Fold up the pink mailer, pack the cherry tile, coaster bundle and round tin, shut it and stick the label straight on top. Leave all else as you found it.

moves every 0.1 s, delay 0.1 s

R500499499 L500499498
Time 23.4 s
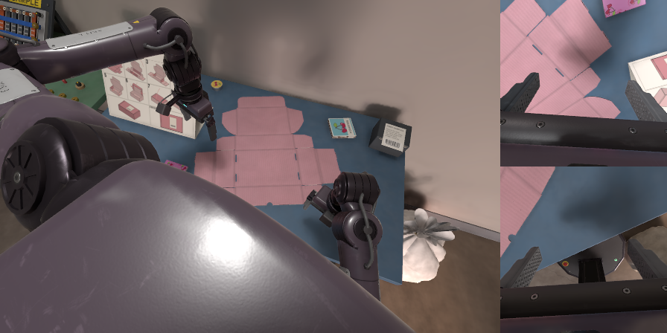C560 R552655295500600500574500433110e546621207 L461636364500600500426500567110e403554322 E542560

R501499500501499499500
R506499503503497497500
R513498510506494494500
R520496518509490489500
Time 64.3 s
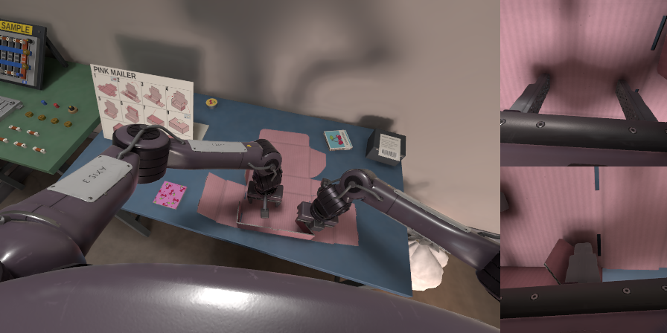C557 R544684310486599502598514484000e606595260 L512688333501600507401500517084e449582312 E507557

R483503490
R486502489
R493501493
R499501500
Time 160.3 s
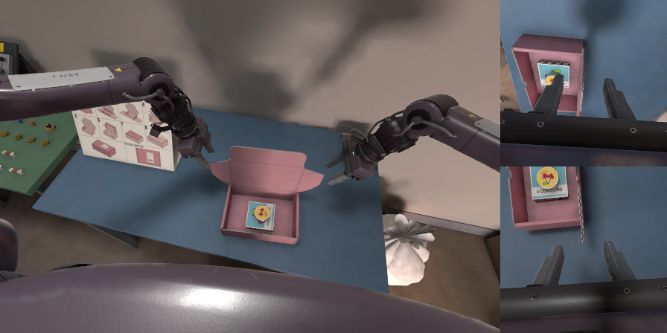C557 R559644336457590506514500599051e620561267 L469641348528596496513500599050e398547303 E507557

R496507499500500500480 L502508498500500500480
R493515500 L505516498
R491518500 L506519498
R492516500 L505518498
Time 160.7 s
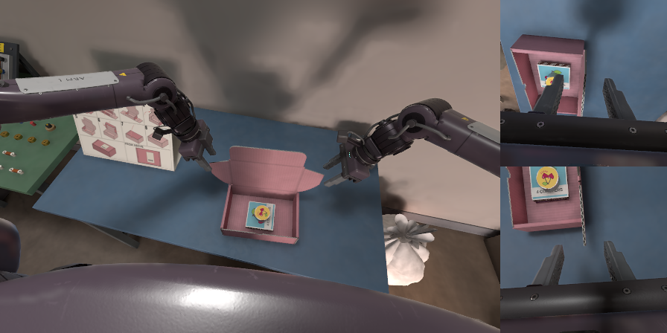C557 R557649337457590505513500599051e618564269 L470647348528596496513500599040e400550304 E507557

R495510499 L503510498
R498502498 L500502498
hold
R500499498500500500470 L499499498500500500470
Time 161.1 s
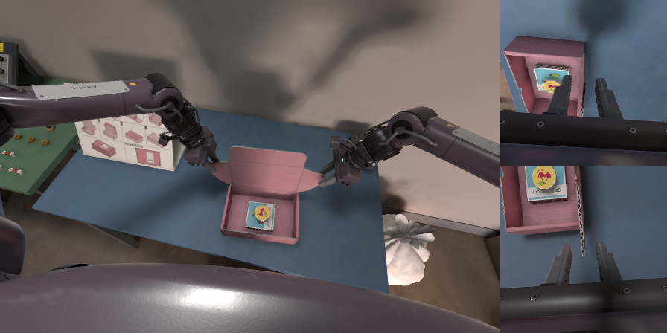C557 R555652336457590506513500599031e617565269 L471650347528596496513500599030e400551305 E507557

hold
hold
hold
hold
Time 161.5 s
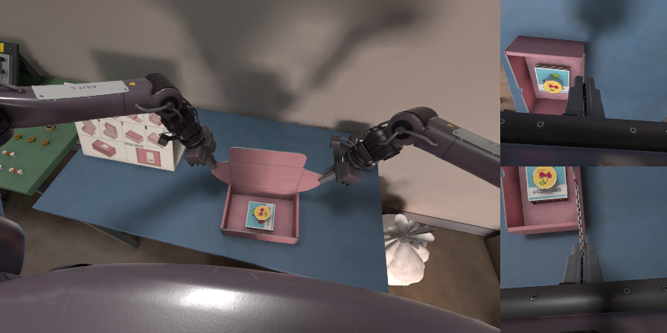C557 R555652337457590505513500599002e617565269 L471650347528596496513500599002e400551305 E507557

R499499499e497507501
Re496514499
Re496517497
Re495518498 Le504497503
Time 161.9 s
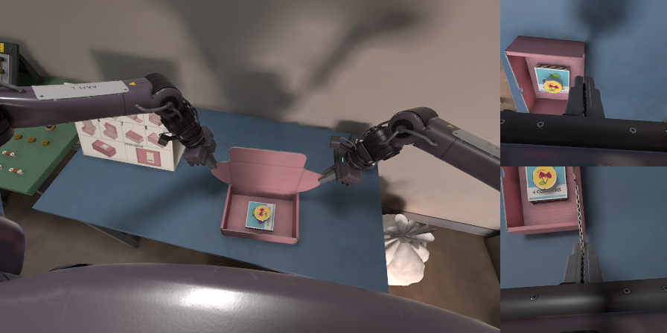C557 R555652337457590505514501599002e617570268 L471650347528596496513501599002e400551305 E507557

Re494518498
Re493518499
Re492518499
R499499498500501500500e493516497 L500499498501498500500
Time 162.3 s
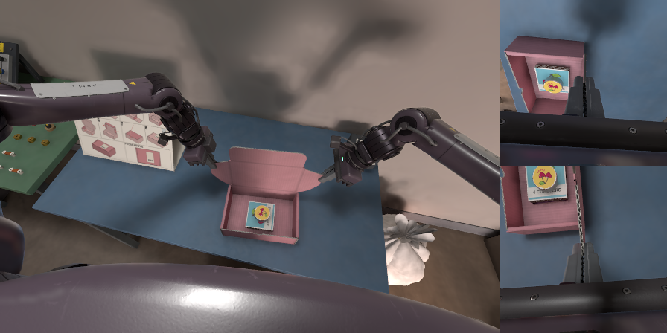C557 R555652337457590505513501599002e614577266 L471649347528596496513501599002e401550305 E507557

R499499494501507500500e500511489 L500499495501492500500
R498499490502514500500 L500499491502486500500
R497500488502517500500 L500500489502484500500
R496500488502517500500 L500500489502484500500
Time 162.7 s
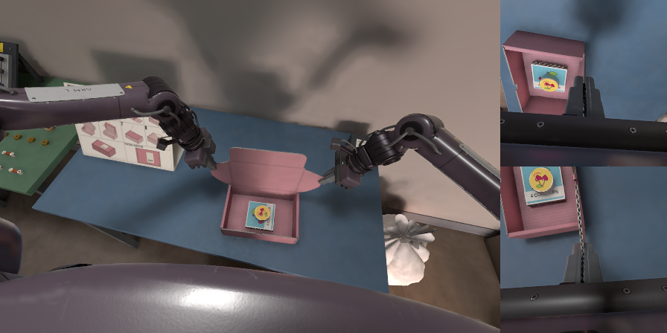C557 R555652334458590513528499596002e617580257 L471650345528596502498498600002e396551301 E507557

R496500490501516501500 L501500490501483500500
R495500491501516501500 L501500490501483500500
R495500491502517501500 L502500490502483499500
R494500490502517501500 L502500490502483499500
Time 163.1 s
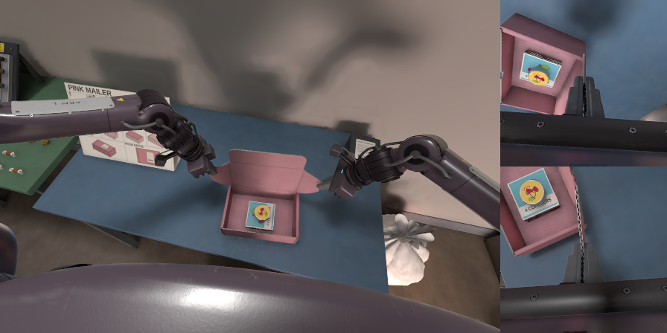C557 R553652330463589526551496586002e620580249 L471650341528595512472496596002e392554298 E507557

R494500490502516501500 L503500490501484499500
R494500490502516501500 L503501490501484499500
R493501491502516501500 L504501490502484499500
R493501491503516501500 L504501490502484499500
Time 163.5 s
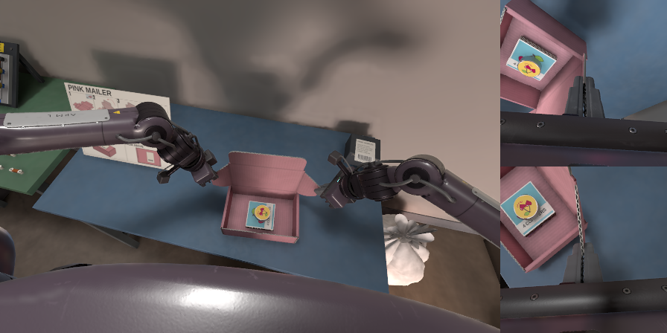C557 R551653326470588537572495570002e622581244 L473650338525594521449494586002e391556296 E507557

R492501491503516501500 L504501491502484498500e503503502
R492501492503516501500 L504502491502484498500
R492501493503516502500 L505502491503484498500
R491502493504516502500 L505502490503484498500
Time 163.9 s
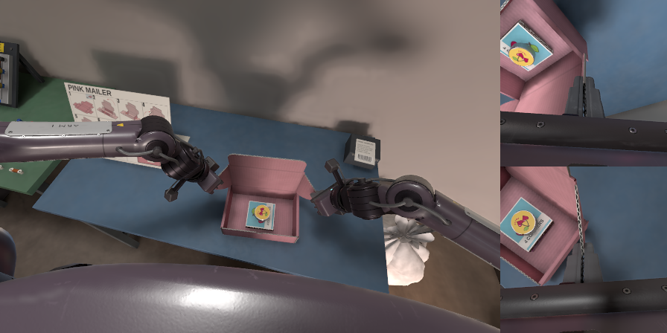C557 R548653323480585548587493549002e621583240 L474651334521593531428493570002e392558297 E507557

R491502493504516502500 L505502490503484498500
R491502492505516502500 L506503491503484497500
R490503493505515502500e495509498 L506503491504484497500
R490503494505515503500e494508503 L506504491504484497500
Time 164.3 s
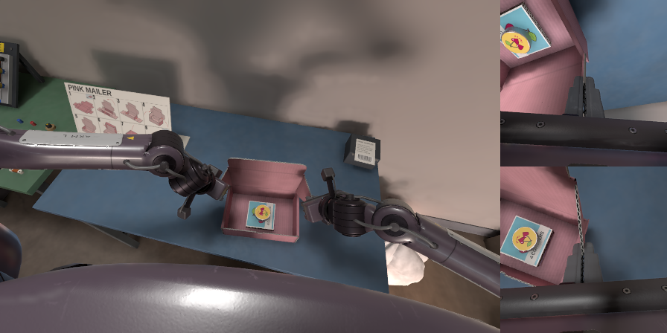C557 R543655320492581558597494522002e619588238 L477652330515589542411493546002e395562299 E507557

R490503494506515503500e494507510 L506504491504485496500
R490503494506514503500e492507521 L506504491505486496500
R491503495506513503500e489505533 L506505492505487496500
R491504495507513503500e483506541 L506505492505488496500
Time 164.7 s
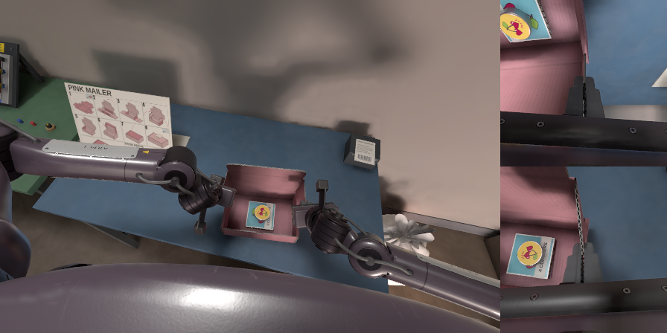C557 R540656318502576565600497501002e615590247 L480653327510586550404496526002e399568301 E507557

R491504495507513503500e475510543 L505505493506488495500
R491505495507512503500e467513544 L505506493506488495500
R490504496508511503500e464525522 L505506493506488495500
R488504495507506503500e473537477 L504506493506493496500
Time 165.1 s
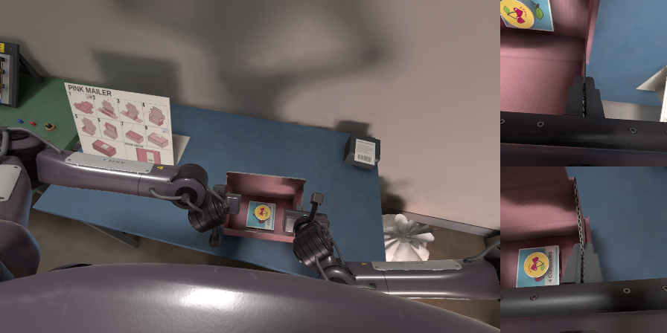C557 R537659316513568572598503480002e602597263 L482656324505579561400502505002e403576300 E507557

R494504494506502501500e487537444 L502506493506498498500e509488512
R500503494505499499500e495524448 L501505493505500499500
R502503495505499499500e498510471 L501505494505501499500
R501505497507499498500e497505484 L500507495507502500500
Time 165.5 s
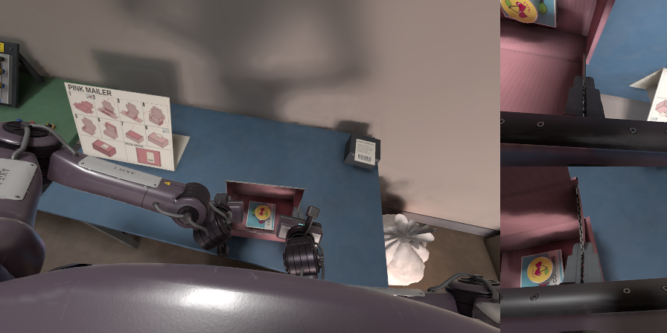C557 R536661314515562577597505477002e597609245 L483658322505574567400505502002e409570307 E507557

R501508496510497497500e496505484 L498510494510503500500
R502510494512495495500e497505481 L496513493512505502500
R504511492512494494500e498504481 L495513493512506504500
R503508493508495495500e499502487 L497510495509505503500
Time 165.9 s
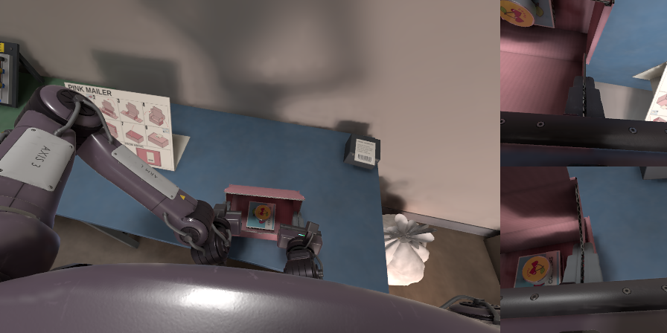C557 R537666312512545588599502485002e595611236 L481663319509560580400502510002e432564317 E507557

R501503497504498497500e499501495 L498505497504503502500
hold
L498501500
hold
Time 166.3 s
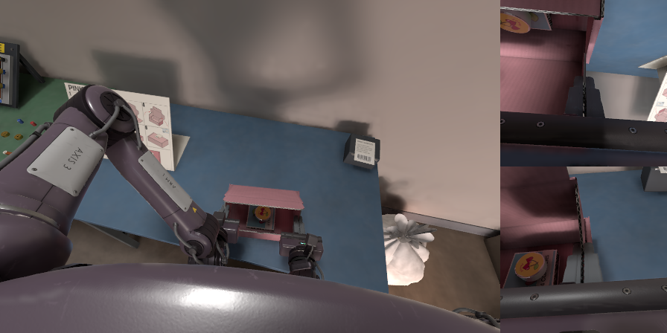C557 R537667311512542590599501487002e595611235 L481664319510557582401500512002e436566317 E507557

hold
L500501501499500500522
hold
L500501502
L500500501
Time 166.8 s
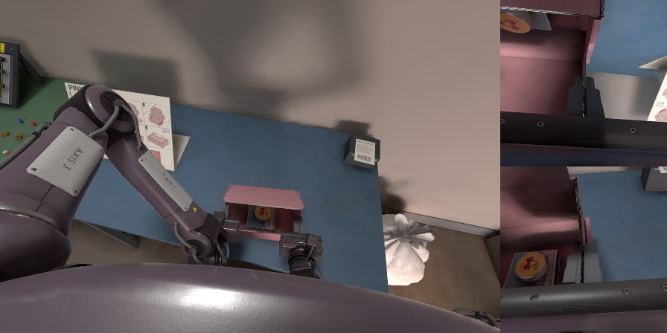C557 R537667311512542590599501487002e595611235 L481664319510557582401500512006e436566317 E507557

L495491490498500503500
L489483480495502506500e466503493
L483486485491504509500e461494492
L480493496489504511500e459488491
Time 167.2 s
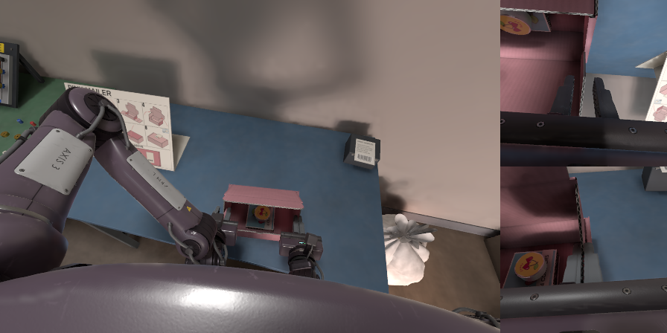C557 R537667311511543590599501487002e595611235 L478660314508562578401494515024e424565314 E507557

L481496501488504512500e454493485
L481496502488506512506e453499477
L483492503489508512500e458502477
L487487504492510511500e467499480
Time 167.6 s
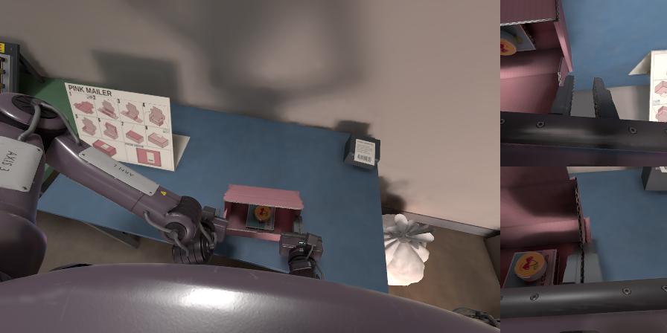C557 R537667311512543590599501487002e596611235 L469657315501576565405480525024e404564306 E507557

L493481506495513509500e483480494
L499477507498516506500e496461505
L502476508500517505500e495456504
L503476507500518505500e485465489
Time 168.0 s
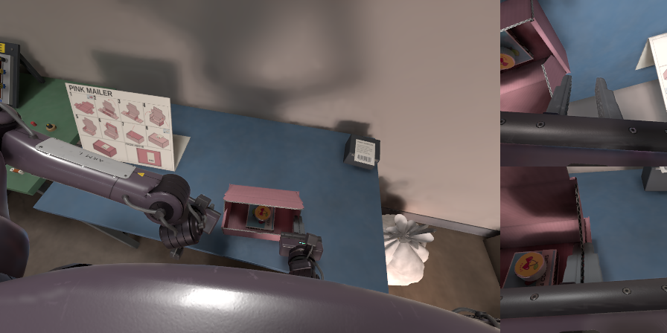C557 R537667311512543590599500487002e595611235 L467647318506580559418470549030e399550304 E507557

R500499499 L504475507499518504500e474477479
L503475507500518504500e471488473
L503476507500518504500e473496472
L504476506500517505532e479502475
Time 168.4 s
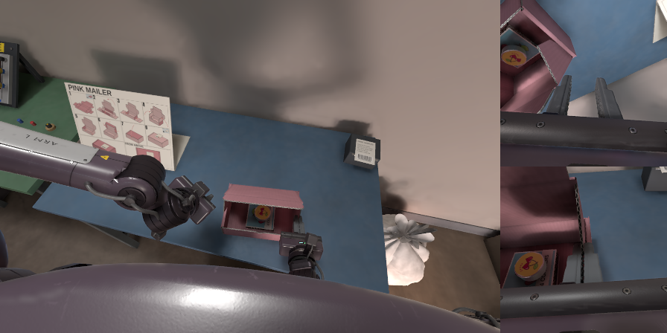C557 R537667311512543590599500487002e596611235 L469638321515582556434466567030e387543293 E507557

L506477506500517505500e485502483
L511480505501517506500e498498497
L522486503503517507500e516493520
L533492501504516508500
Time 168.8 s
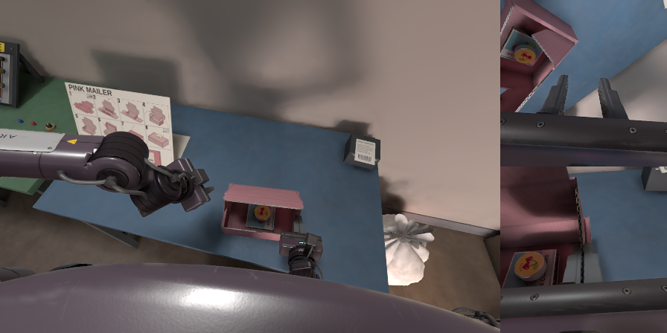C557 R538667311512543590599500487002e596611235 L473629324523583552457461582053e387543293 E507557

L540497499505515509500
L545499498505514509500
L546501496506514509500e567494540
L546500496506515509500
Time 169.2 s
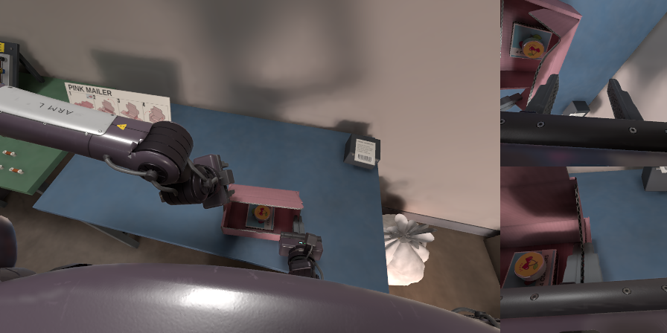C557 R537667311512543590599500487002e595611235 L490628324524582552483451585062e412540312 E507557

L546499496506515509500
L542502494505513508500
L526512486500508505500
L508523478495504503500e517512503
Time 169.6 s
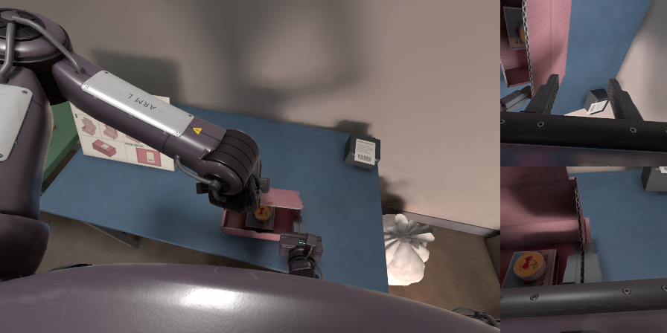C557 R537667311512543590599500487002e595611235 L509629322524581553508444582062e435541319 E507557

L499531481491501501500e501515501
L497536488487500501500
L498538499487500501500
L499537508489500501500
